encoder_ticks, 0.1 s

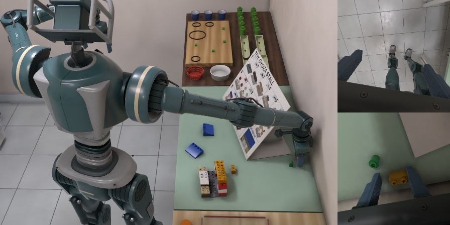R joints 49 60 -82 26 -75 56 -147, 379 -688 19, 3 -8 -100, 95 32 1, 46. L joints 101 51 -89 109 100 -97 59, 429 213 353, 0 0 -100, 0 -100 0, 110. Torso joints 507. Base. Camera -821 -687 1257, 69 32 -65, 38 -92 -6
2604,2725,1117,2338,1198,2683,371,46,3195,2628,1038,3288,3182,947,2715,110,507,0,0,2048

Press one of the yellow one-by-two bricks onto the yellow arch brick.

2603,2727,1116,2341,1196,2683,373,41,3195,2628,1038,3287,3182,947,2715,110,507,0,0,2048
